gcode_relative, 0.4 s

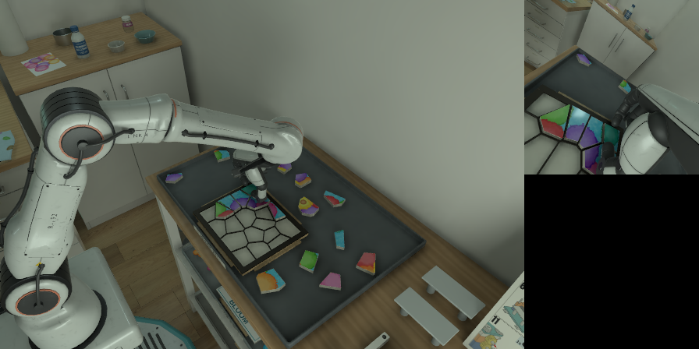R 603 51 23, 0 0 -100, 10 100 0, 21, tips 24 37 155, 25 95 157, 9 64 89, -14 61 79, -31 59 73. Base. Camera 194 -623 807, 41 61 -68, 82 -58 -3

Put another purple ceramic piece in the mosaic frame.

G91 G1 X2.5 Y0.6 Z12.7 A0.0 B0.0 C0.0 S15.3
M100 (thumb) -0.1 5.3 -1.1
M100 (index) 0.0 -3.1 -1.0
M100 (middle) 0.0 -1.2 14.4
M100 (ring) 0.2 -4.5 13.5
M100 (little) 0.2 -3.7 10.4
